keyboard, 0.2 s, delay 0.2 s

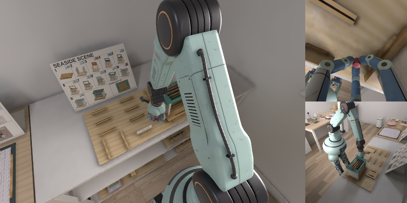R 21 712 430, 0 100 1, 88 0 47, 12, tips 0 -14 146, 13 7 147, -12 6 146. Base. Head -30 52. Camera 756, 0 79 61, 100 0 0

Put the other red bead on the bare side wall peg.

> d1 r53 q1 x12
